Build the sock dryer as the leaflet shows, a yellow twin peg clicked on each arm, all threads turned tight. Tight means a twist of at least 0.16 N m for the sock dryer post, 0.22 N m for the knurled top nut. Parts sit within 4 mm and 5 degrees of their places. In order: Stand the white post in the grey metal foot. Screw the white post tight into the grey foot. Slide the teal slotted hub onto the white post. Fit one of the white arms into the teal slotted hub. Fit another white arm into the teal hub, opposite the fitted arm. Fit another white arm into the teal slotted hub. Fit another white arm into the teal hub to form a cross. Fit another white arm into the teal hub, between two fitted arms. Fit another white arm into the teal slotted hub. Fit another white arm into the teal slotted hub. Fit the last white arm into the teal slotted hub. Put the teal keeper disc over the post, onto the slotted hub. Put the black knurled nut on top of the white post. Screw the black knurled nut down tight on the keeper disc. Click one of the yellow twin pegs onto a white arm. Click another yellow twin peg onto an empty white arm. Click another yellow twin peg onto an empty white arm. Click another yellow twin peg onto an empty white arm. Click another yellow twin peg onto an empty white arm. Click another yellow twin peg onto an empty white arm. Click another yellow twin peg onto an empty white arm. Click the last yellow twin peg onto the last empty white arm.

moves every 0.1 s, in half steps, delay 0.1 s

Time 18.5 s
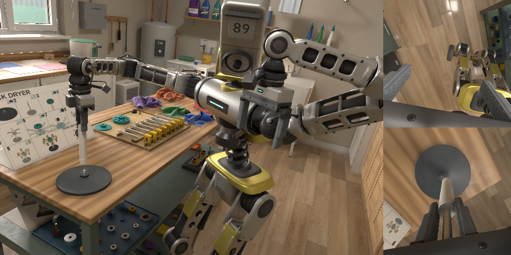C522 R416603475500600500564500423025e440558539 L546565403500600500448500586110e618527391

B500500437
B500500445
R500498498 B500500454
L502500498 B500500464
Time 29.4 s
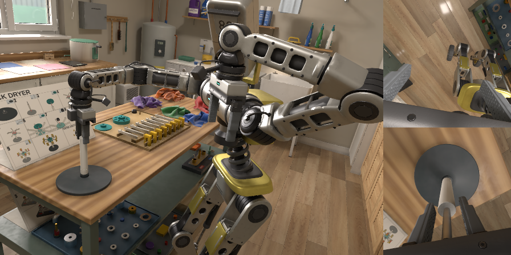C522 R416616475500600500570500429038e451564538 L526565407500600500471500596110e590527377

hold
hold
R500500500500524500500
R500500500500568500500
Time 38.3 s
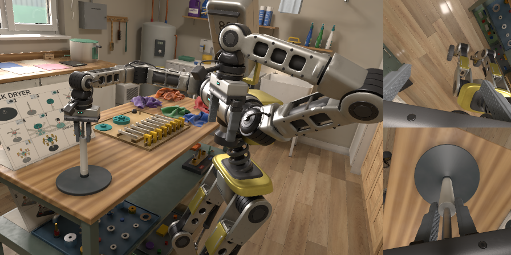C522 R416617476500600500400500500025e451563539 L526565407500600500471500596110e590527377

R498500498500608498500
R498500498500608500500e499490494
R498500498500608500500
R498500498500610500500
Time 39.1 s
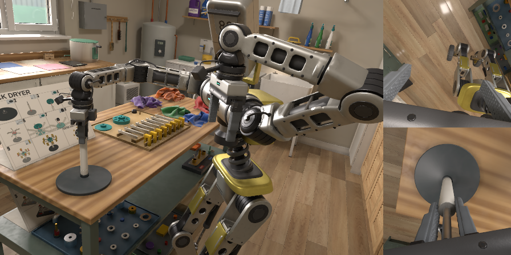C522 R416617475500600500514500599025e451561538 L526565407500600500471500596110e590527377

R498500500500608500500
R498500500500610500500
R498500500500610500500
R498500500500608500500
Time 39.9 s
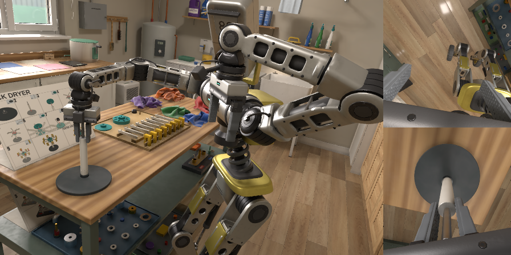C522 R416617475500600500599500488025e452559538 L526565407500600500471500596110e590527377

hold
hold
R500500500500500500513
hold
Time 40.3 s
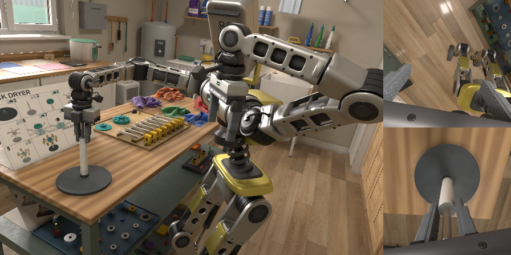C522 R416617475500600500599500483038e452559538 L526565407500600500471500596110e590527377

hold
hold
R500500500500492500500
R500500500500454500500
R500500500500414500500
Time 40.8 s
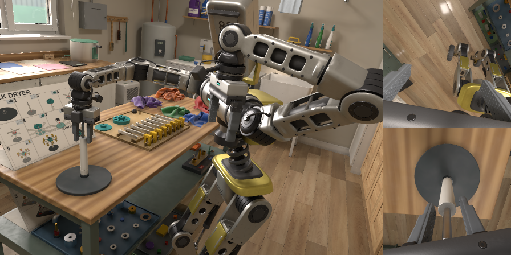C522 R416617475500600500599500489038e451559538 L526565407500600500471500596110e590527377

R500502500500396500500
R500502500500392500500
R500500500500392500500
R500498500500392500500
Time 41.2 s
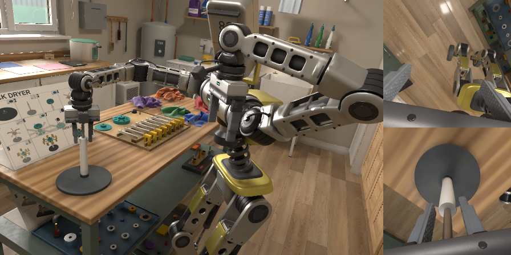C522 R416617475500600500579500561038e451561538 L526565407500600500471500596110e590527377

R500500500500392500500
R500500500500392500500
R500500500500392500500
R500500500500392500500
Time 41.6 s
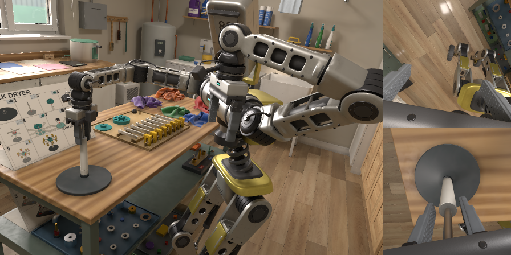C522 R416617475500600500521500598038e451561538 L526565407500600500471500596110e590527377

R500500500500392500500
R500500500500392500500
R500500500500392500500
R500500500498390500500
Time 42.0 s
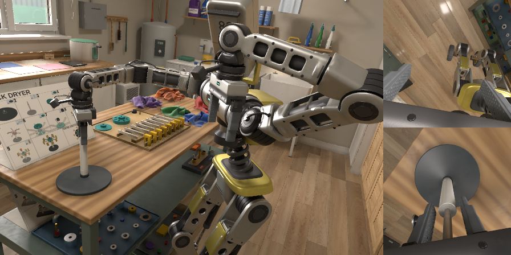C522 R416617475500600500436500577038e451563538 L526565407500600500471500596110e590527377

R500500500498390500500
R500500500500392500500
R500500500500392500500
R500500500500392500500e502496502
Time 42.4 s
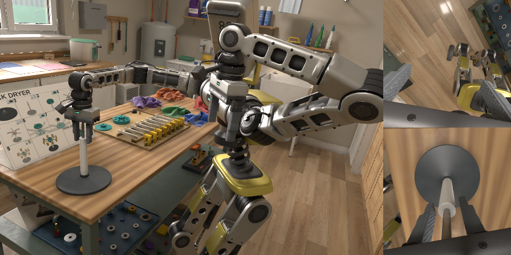C522 R416617475500600500400500506038e451563538 L526565407500600500471500596110e590527377

R500502500500392500500
R500500500500392500500
R500500500500392500500
R500500500498392500500
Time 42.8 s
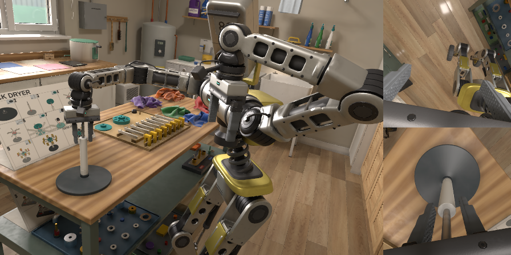C522 R416617475500600500420500440038e451563538 L526565407500600500471500596110e590527377

R500500500498392500500
R500500500500392500500
R500500500500392500500
R500500500500392500500
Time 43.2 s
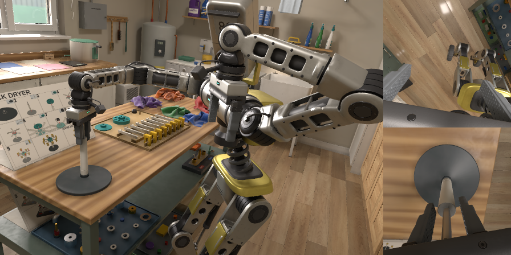C522 R416617475500600500498500400038e451564538 L526565407500600500471500596110e590527377

R500500500500392500500
R500500500500398500500
R500500500500436502500
hold
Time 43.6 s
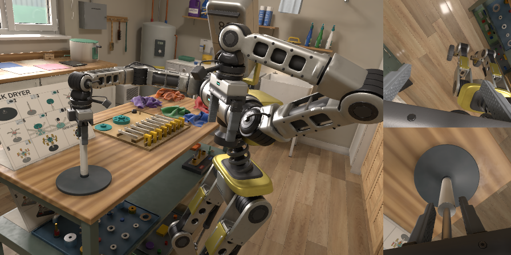C522 R416617475501600500562499422038e451565538 L526565407500600500471500596110e590527377

R500500500500496500500
hold
hold
R500500500500502500462
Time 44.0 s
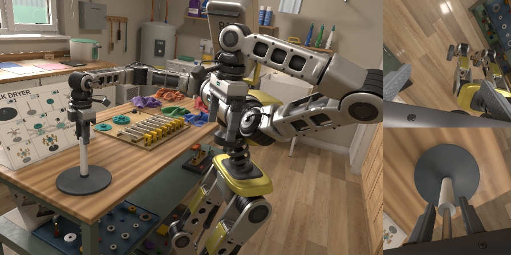C522 R416617475500600500570500429038e451565538 L526565407500600500471500596110e590527377

hold
R500500500500500500500
hold
R500500500500508500500
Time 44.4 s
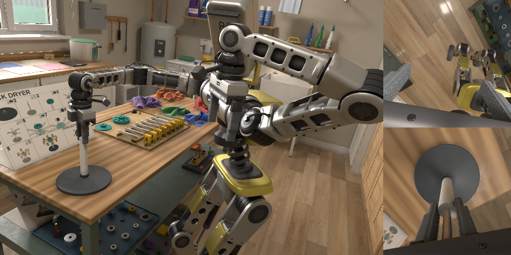C522 R416617475500600500570500428025e451565538 L526565407500600500471500596110e590527377

R500500500500544500500
R500500500500584500500
R500500500500604500500e500492500
R500500500500608500500
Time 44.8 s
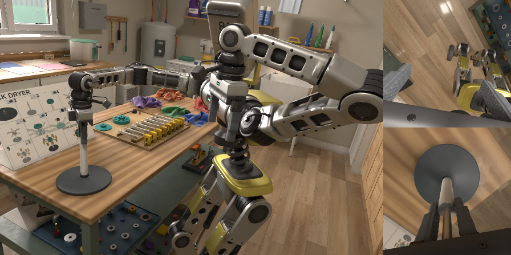C522 R416617475500600500544500410025e451565538 L526565407500600500471500596110e590527377

R500500500500608500500
R500500498500608498500
R500500498500610498500
R500500498500610500500
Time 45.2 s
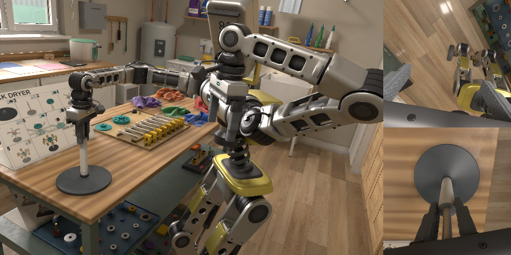C522 R416617475500600500456500410025e451564538 L526565407500600500471500596110e590527377

R500500498500608500500
R500500498500608500500
R500500498500608500500
R500500498500608498500
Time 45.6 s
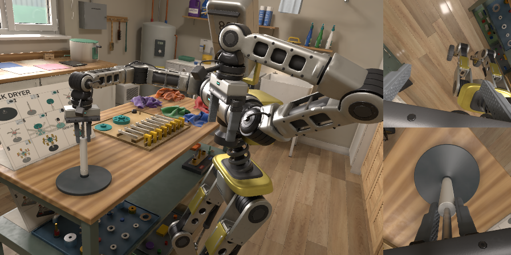C522 R416617476500600500408500460025e451563539 L526565407500600500471500596110e590527377

R498500498500608498500
R498500498500608500500e499490494
R498500498500608500500
R498500498500610500500
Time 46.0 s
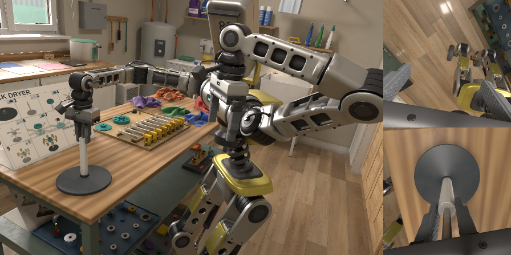C522 R416617476500600500412500548025e451562538 L526565407500600500471500596110e590527377

R498500498500610500500
R498500498500608500500
R498500498500608500500
R498500498500608500500
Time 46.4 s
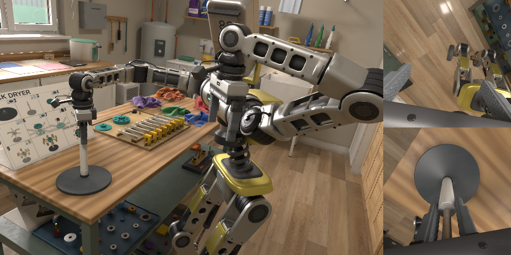C522 R416617475500600500464500593025e451562538 L526565407500600500471500596110e590527377

R498500498500608500500
R498500500500608500500
R498500500500610500500
R498500500500610500500
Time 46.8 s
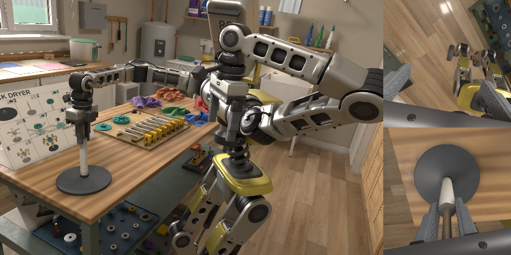C522 R416617475500600500543500590025e451561538 L526565407500600500471500596110e590527377

R498500500500608500500e501490496
R498500500500608500500
R498500500500608500500
R498500500500602500500
